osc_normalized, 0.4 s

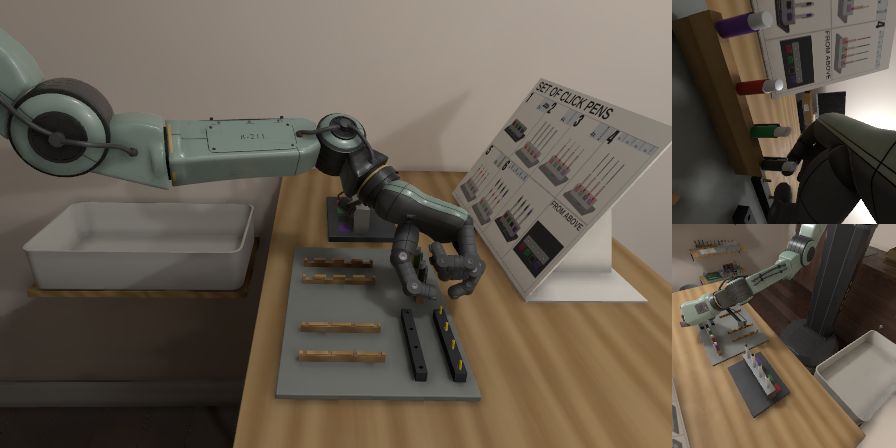R 805 -102 867, -5 -71 -70, 99 -14 8, 3, tips 22 41 129, 24 73 131, 8 52 90, -14 48 79. Camera 544 -578 1225, 20 88 -43, 98 -21 3

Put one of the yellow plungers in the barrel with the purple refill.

[0.000, 0.000, -0.098, 0.000, 0.000, 0.000, 0.95, 0.000, 0.000, 0.000, 0.000, 0.000, 0.000, 0.000, 0.000, 0.000, 0.000, 0.000, 0.000]
